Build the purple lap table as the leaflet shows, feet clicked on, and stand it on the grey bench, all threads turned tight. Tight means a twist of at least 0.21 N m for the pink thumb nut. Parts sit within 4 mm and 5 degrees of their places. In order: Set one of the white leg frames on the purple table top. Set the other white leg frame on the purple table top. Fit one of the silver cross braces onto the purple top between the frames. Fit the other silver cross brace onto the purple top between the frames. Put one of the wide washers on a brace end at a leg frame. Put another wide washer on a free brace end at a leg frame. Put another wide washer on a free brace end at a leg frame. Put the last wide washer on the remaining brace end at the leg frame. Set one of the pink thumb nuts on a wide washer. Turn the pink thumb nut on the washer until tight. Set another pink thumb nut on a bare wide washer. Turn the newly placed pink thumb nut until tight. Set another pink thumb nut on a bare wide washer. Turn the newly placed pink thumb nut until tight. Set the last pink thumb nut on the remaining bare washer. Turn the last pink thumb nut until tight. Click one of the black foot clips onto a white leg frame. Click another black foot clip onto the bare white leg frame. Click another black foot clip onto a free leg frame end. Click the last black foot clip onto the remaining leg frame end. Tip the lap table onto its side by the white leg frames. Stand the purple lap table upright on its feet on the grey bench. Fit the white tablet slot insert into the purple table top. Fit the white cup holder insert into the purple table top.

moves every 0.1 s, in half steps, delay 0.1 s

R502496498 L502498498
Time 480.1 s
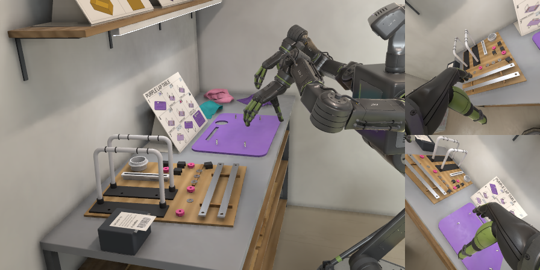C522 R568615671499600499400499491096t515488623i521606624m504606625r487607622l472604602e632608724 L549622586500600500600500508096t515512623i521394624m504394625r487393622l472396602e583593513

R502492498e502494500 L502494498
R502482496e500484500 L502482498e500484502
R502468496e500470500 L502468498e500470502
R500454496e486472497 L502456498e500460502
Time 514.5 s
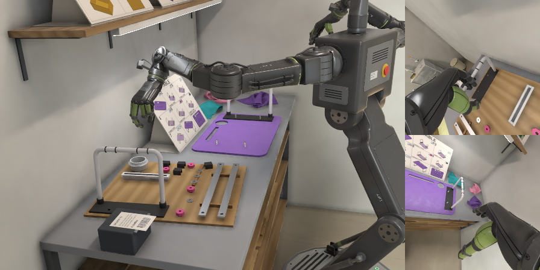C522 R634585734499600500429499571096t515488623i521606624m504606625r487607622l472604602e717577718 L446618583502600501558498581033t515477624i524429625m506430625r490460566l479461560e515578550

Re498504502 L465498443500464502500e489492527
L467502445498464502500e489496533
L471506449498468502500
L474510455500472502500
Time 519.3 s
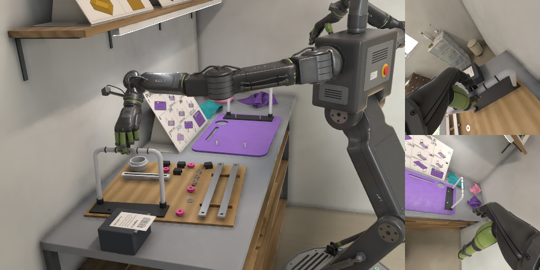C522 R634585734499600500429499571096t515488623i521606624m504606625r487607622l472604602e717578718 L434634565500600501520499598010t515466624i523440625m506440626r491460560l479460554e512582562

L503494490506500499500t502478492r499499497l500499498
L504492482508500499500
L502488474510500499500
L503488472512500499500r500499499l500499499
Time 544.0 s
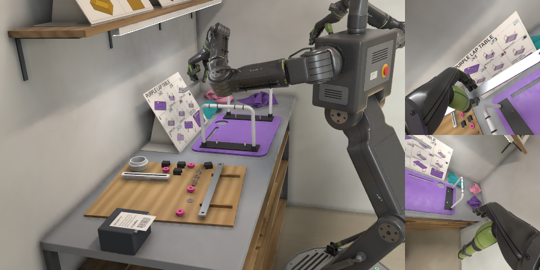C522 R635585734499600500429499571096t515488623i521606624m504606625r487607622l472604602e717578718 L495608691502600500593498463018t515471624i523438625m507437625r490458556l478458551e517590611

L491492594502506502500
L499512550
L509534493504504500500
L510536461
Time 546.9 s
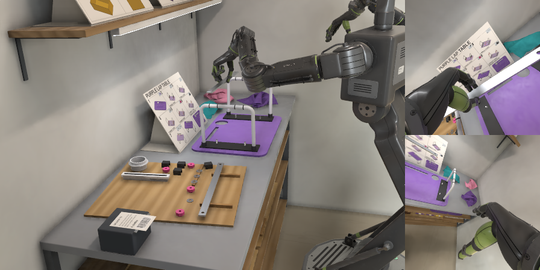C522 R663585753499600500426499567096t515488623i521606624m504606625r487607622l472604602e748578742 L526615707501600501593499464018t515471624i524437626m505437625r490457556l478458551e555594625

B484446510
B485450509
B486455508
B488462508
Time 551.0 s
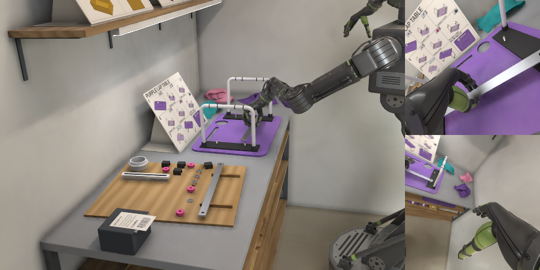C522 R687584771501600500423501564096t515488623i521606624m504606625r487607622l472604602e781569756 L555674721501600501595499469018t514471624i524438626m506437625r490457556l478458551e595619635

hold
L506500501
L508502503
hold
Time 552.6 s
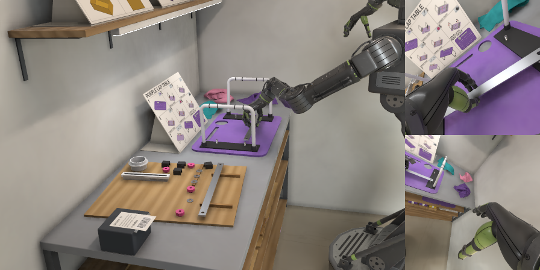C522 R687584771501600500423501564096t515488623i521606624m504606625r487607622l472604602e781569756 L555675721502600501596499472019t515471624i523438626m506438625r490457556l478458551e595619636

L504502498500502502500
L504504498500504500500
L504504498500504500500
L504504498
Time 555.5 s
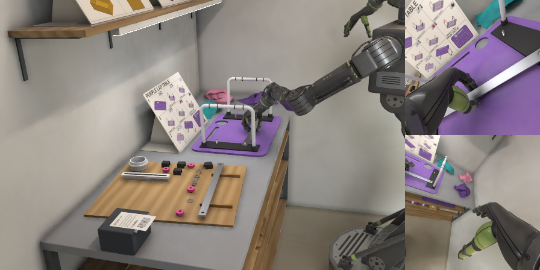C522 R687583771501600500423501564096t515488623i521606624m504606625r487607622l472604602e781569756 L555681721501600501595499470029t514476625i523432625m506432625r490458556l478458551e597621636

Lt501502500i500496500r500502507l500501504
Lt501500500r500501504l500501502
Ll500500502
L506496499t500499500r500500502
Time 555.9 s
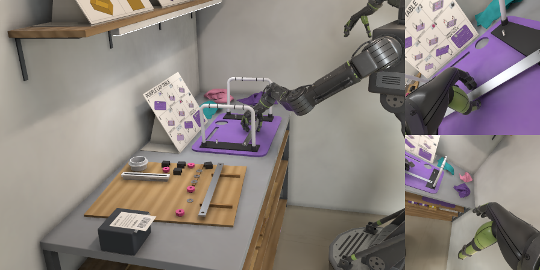C522 R687583771501600500423501564096t515488623i521606624m504606625r487607622l472604602e781569756 L555681721501600501595499470035t515478625i523429625m506429625r490460562l478460555e597621636

L506482499r500500502l500500502
L504464498r500500502
L501448492500498500500r500500502l500500502
L498438482r500500502
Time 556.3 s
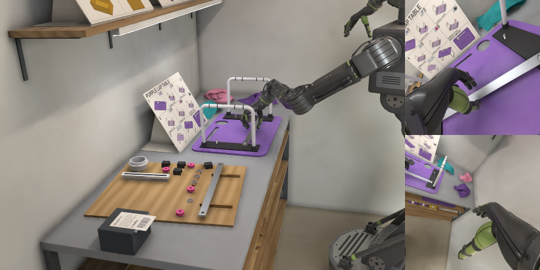C522 R687583771501600500423501564096t515488623i521606624m504606625r487607622l472604602e781569756 L555674720501600502596499471034t515478625i523429625m506429625r490460564l478460558e595619635

L493428467e472468473
L488418453498500498500l501500501
L483414442498498496500
L480418438501498494500
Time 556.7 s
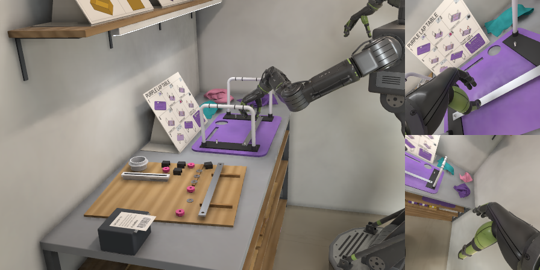C522 R687583771501600500423501564096t515488623i521606624m504606625r487607622l472604602e781569756 L551656710502600501596498471034t515478625i523429625m506429625r490460566l479460559e588612625

R527512509 L478420436501498490500l500501501
L476420433499500486500
L474422431499500484500
L475428427501498484500
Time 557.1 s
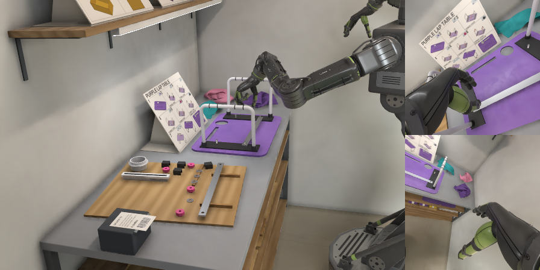C522 R687584771501600500423501564096t515488623i521606624m504606625r487607622l472604602e781568756 L545639695511599502595490472034t515478625i523429625m506429625r490460566l479461560e584605613

L473434423501498484500e488462457
L471440419500498482500e490460459
L468448413500498482500
L468460409501498484500
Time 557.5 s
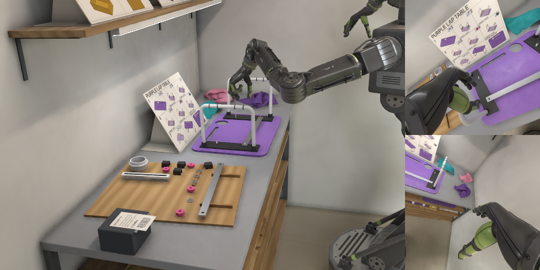C522 R687584771501600500423501564096t515488623i521606624m504606625r487607622l472604602e781569756 L538625677524597503594478473034t515478625i523429625m506429625r490460566l479461560e582596601

L467476405501498488500
L467492403499498492500
L469508403
L469520403500498502500
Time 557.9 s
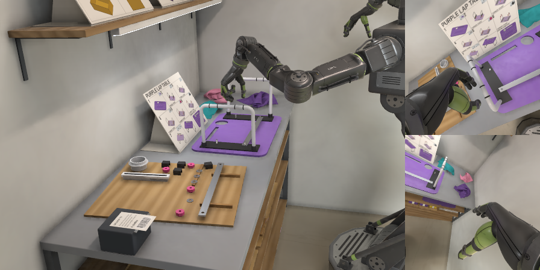C522 R687584771501600500423501564096t515488623i521606624m504606625r487607622l472604602e781569756 L530623655530595504592472474034t515478625i523429625m506429625r490460566l479461560e585593587

L471532403499496506500
R531510509502504498500 L472538407497496510500
L472542409497498512500
L474546411499498514500
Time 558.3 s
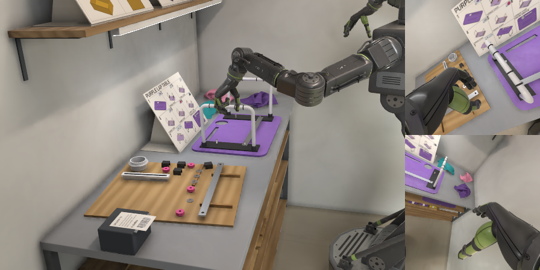C522 R687584771501600500423501564096t515488623i521606624m504606625r487607622l472604602e781569756 L522631634524597503594477476034t515478625i523429625m506429625r490460566l479461560e591591572

L474550411498498518500
L474550411498498518500
L476552411498498518500
L476554413498498518500
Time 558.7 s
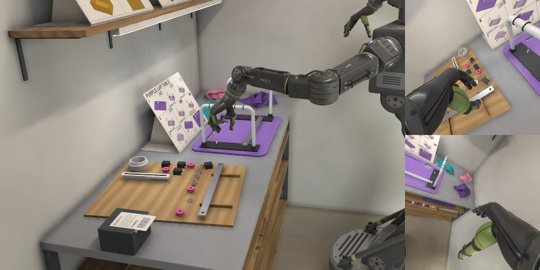C522 R687584771501600500423501564096t515488623i521606624m504606625r487607622l472604602e781569756 L515643615513599502597488478034t515478625i523429625m506429625r490460566l479461560e599587561

L476554413499496516500
L476554415499496514500
L478556416499498512500
L480558418499498510500
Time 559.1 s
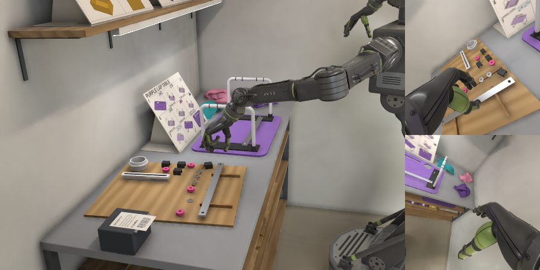C522 R687584771501600500423501564096t515488623i521606624m504606625r487607622l472604602e781569756 L508656596504600501598497479034t515478625i523429625m506429625r490460566l479461560e602584557

L483558426e478568540
L488554439500498504500
L494538461
L504528478
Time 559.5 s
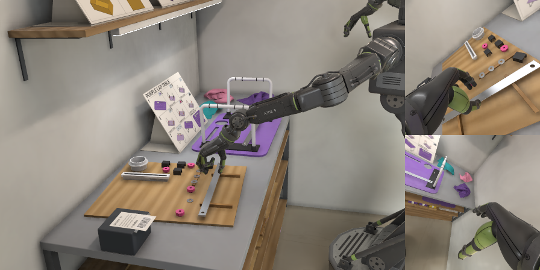C522 R687584771502600500423501564096t515488623i521606624m504606625r487607622l472604602e781569756 L504669583502600502598498480034t515478625i523429625m506429625r490460566l479461560e601591560

L507514491
L509506495
hold
hold
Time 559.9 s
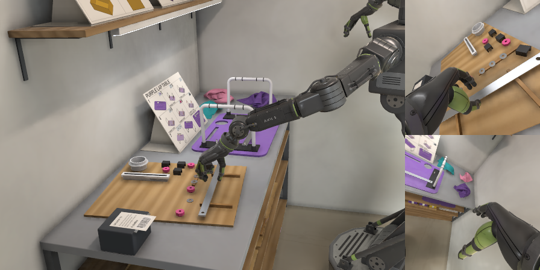C522 R687584771502600500423501564096t515488623i521606624m504606625r487607622l472604602e781569756 L503673581502600502598498480034t515478625i523429625m506429625r490460566l479461560e600593561

hold
L510508505
L509522507
L511526509
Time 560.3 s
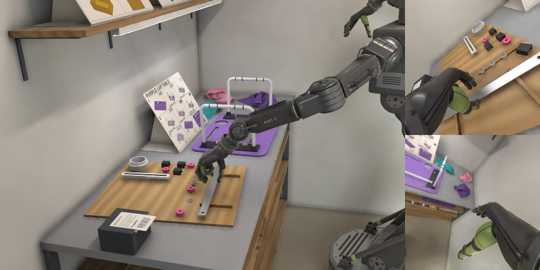C522 R687584771501600500423501564096t515488623i521606624m504606625r487607622l472604602e781569756 L503676582502600502598498480034t515478625i523429625m506429625r490460566l479461560e600596562

L512518505
L514510505
L514502505
hold
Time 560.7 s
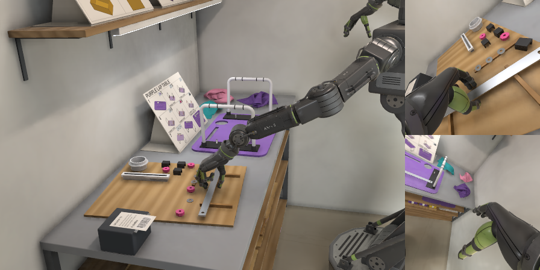C522 R687584771501600500423501564096t515488623i521606624m504606625r487607622l472604602e781569756 L503680582502600502598499481034t515478625i523429625m506429625r490460566l479461560e600599564

hold
hold
Lt500494500i500511500m500511500
hold
Lt500494500i500505500m500506500
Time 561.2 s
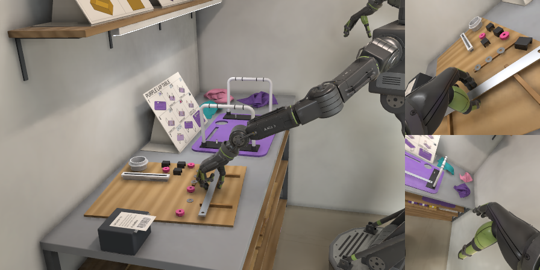C522 R687584771501600500423501564096t515488623i521606624m504606625r487607622l472604602e781569756 L503680582502600501598499481023t515474625i524436626m506436626r490460566l479461560e600599564

Lt500499500i500501500
R531512511 Lt501490498i500504499m500504498r500500499l500500499
L511492507t502482494i499509497m500509496r500500497l501500497
Lt502477492i498512496m500512495
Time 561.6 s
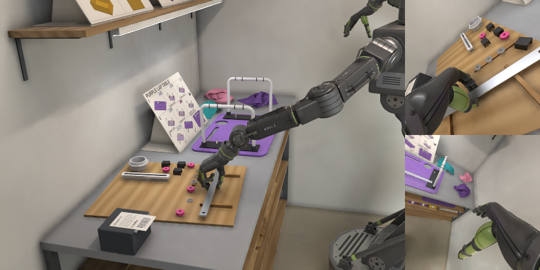C522 R687584771502600500423501564096t515488623i521606624m504606625r487607622l472604602e782568755 L503680582502600501598499481020t515472625i524437626m506437625r490460565l479461559e600599564

Lr500500497l501499497
Lt502477492i498512496m499512495r500500497l501500497
R529510509
Lr500500497l500500498
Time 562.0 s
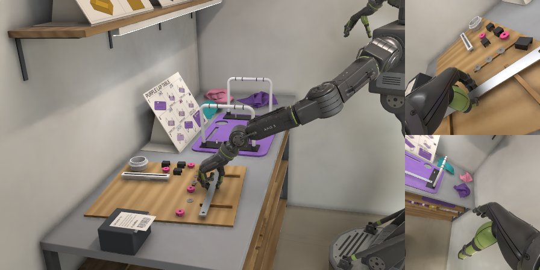C522 R687584771502600500423501564096t515488623i521606624m504606625r487607622l472604602e782569755 L503681582502600501598499481019t515471624i523438625m506438625r491460561l480461555e600599564

hold
Lr499500497l500500498
hold
L513490507r500499498l500499498
L513488509
L513488511
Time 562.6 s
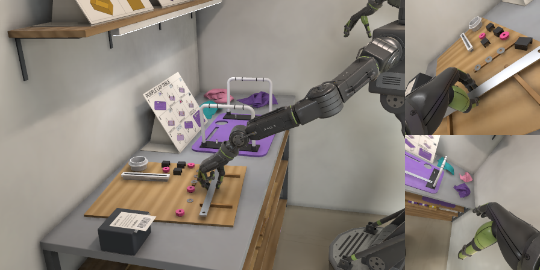C522 R687584771502600500423501564096t515488623i521606624m504606625r487607622l472604602e782569755 L503680582502600502598498481019t515471624i523438625m506438625r490459557l479460552e600599564

Lr499499499l500499499
L511490507
hold
Lr500498499l500499500
L512482505
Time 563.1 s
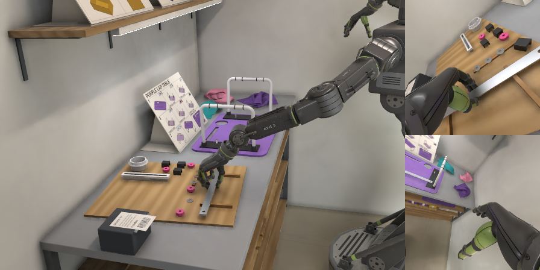C522 R687584771502600500423501564096t515488623i521606624m504606625r487607622l472604602e782569755 L503680583502600501598499481019t515471624i523438625m506438625r490458556l478459551e599599564

L512470503
L512454503
L512442503
L510432503
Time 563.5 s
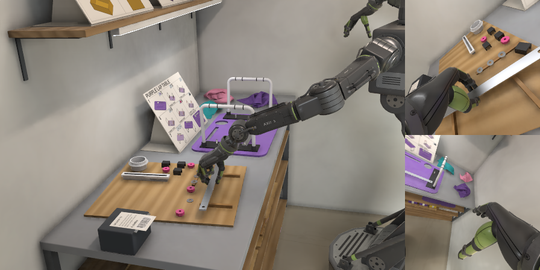C522 R687584771502600500423501564096t515488623i521606624m504606625r487607622l472604602e782569755 L503673582502600501598499481018t515471624i523438625m506438625r490457556l478458551e600594561

L510426503
L508436501
L508454499
L508478497500498502500
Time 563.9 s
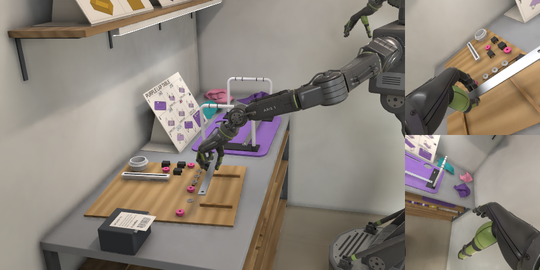C522 R687584771502600500423501564096t515488623i521606624m504606625r487607622l472604602e782569755 L503661583502600501598499480018t515471624i523438625m506438625r490457556l478458551e601587558

L507494495
L508500497
hold
hold
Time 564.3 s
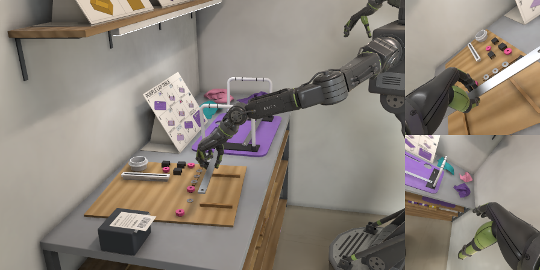C522 R687584771502600500423501564096t515488623i521606624m504606625r487607622l472604602e782569755 L503661583502600502598499480018t515471624i523438625m506438625r490457556l478458551e601587558

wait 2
L509496495
L509496493
L509494493
hold
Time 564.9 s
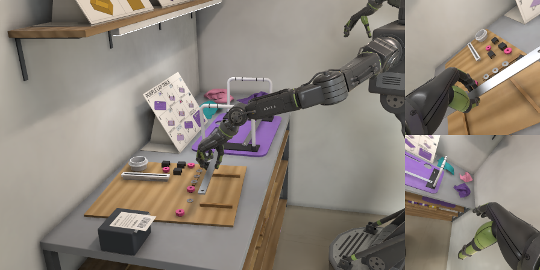C522 R687584771502600500423501564096t515488623i521606624m504606625r487607622l472604602e782569755 L503661583502600502598499480018t515471624i523438625m506438625r490457556l478458551e601587558

hold
hold
B503501500
B513503500
B526505501
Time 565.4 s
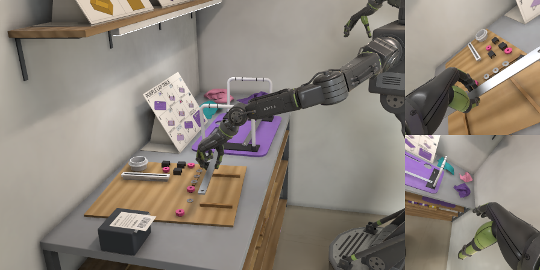C522 R687584771501600500423501564096t515488623i521606624m504606625r487607622l472604602e779569756 L502661583501600502598499480018t515471624i523438625m506438625r490457556l478458551e599587560

B536506501
R474516504496496498500 L485510507 B540507501
R458510496496496498500 L477520506 B537508501
R464520497499498492500e459532526 L482518498t501478492 B527506502
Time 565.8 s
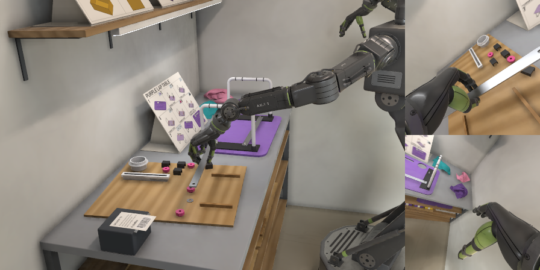C522 R677586781501600500424501565096t515488623i521606624m504606625r487607622l472604602e756576772 L491659591500600501598500481018t515471624i523438625m506438625r490457556l478458551e583593572

R489494485500498502500 L497504492 B513503501
R514472481501498510500e489508505 L511488487
Re483516508
Re460544522 L512488499
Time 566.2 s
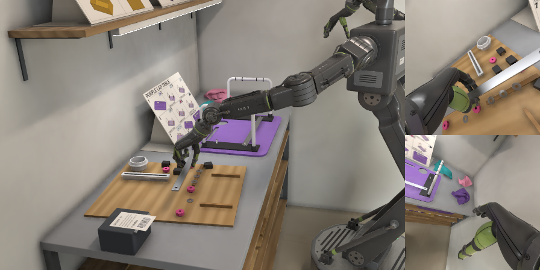C522 R667584781500600500423500564096t515488623i521606624m504606625r487607622l472604602e751578775 L483662592501600501598499481019t514471624i523438625m506438625r490457556l478458551e580593572

hold
R485506509
hold
R502498498
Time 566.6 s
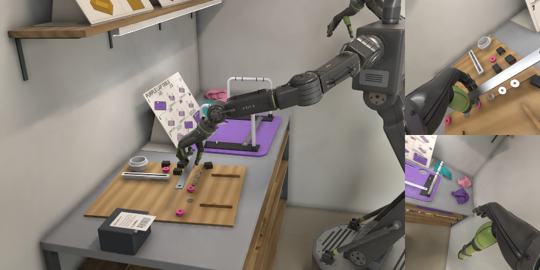C522 R668584782500600500423500564096t515488623i521606624m504606625r487607622l472604602e746583778 L484662593501600501598499481019t514471624i523438625m506438625r490457556l478458551e580594574

hold
hold
L509494515
L509496535
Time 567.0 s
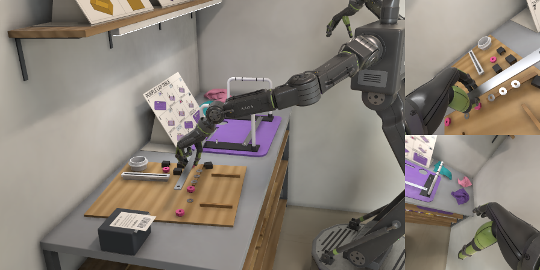C522 R668584781500600500423500564096t515488623i521606624m504606625r487607622l472604602e746583777 L484661592501600501598500481019t514471624i523438625m506438625r490457556l478458551e580593573

L513488551
L520472564
L524446568
L522422568
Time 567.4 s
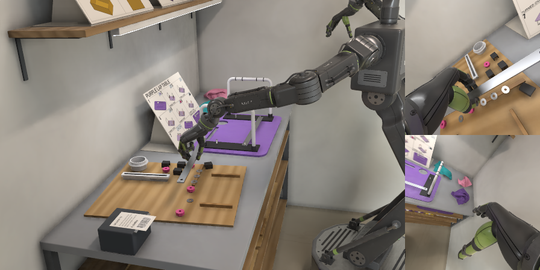C522 R668584781500600500423500564096t515488623i521606624m504606625r487607622l472604602e746583778 L487658605501600501598499481019t514471624i523438625m506438625r490457556l478458551e580590572

L519404556
L517400550
L515400550
L519404556
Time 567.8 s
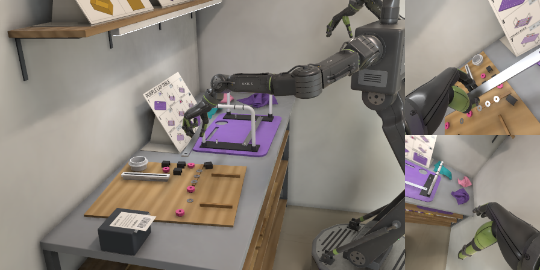C522 R668584781500600500423500564096t515488623i521606624m504606625r487607622l472604602e746583778 L491637617500600501598500481019t514471624i523438625m506438625r490457556l478458551e580586572

L524416568
L527428581500502498500t503478493m499511496
L530442591
L531456597502502500500e469514551
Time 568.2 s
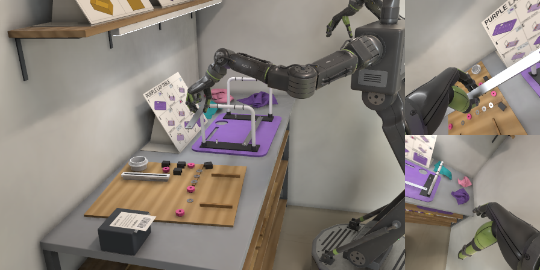C522 R668584781500600500423500564096t515488623i521606624m504606625r487607622l472604602e746583778 L496620633501600501598499481019t514471624i523438625m506438625r490457556l478458551e574589579

L533468601e471512554
L535476604500502500500
L535484604
L534488606500504500500
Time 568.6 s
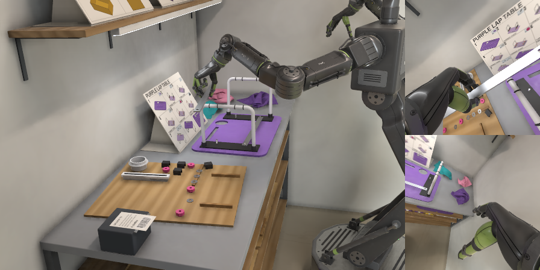C522 R668584781500600500423500564096t515488623i521606624m504606625r487607622l472604602e746583777 L502614656501600501598499479019t515471624i523438625m506438626r490457556l478458551e568592593

L534492606
L535496604500502500500
L535500604500502500500
L533504603
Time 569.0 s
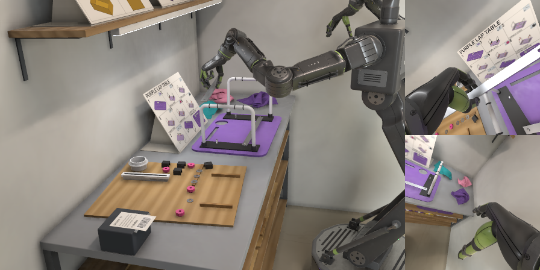C522 R668584782500600500423500564096t515488623i521606624m504606625r487607622l472604602e746582777 L510613679501600501597499478019t515471624i523438625m506438626r490457556l478458551e563595611

L533508603500502500500e494502584
L533512603500504500500e498498584
L533518601502504500500
L533526597
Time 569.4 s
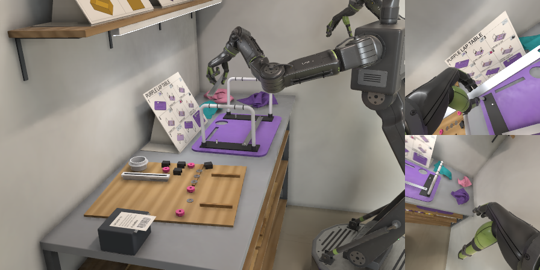C522 R668584782500600500423500564096t515488623i521606624m504606625r487607622l472604602e747582777 L517616703501600500597499476019t515471624i523438625m506438626r490457556l478458551e563596630

L531540593500502500500
L528552587500504500500
L524570570502504500500
L517586554502504500500
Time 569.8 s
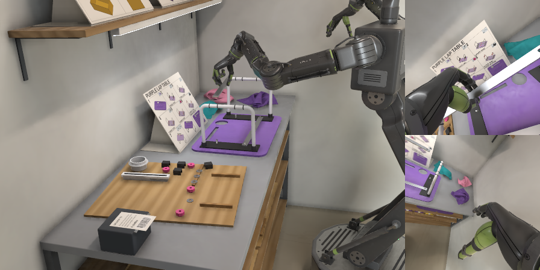C522 R668584782500600500423500564096t515488623i521606624m504606625r487607622l472604602e747582777 L523626724502600500596498473019t515471624i523438625m506438626r490457556l478458551e567600646

L511598535500504502500
L506604519500504502500e519536512
L502606504502504500500
L498604496502504500500
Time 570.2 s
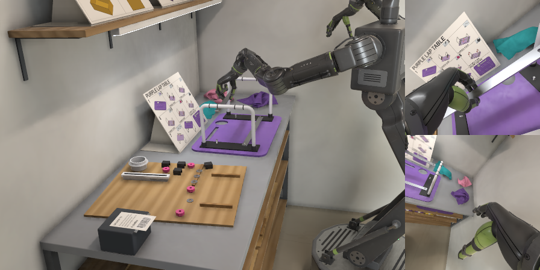C522 R668584782500600500423500564096t515488623i521606624m504606625r487607622l472604602e746583778 L525649732501600500596499471019t515471624i523438625m506438626r490457556l478458551e571608649

L499594492
L499578492500502500500
L499556492
L501538494
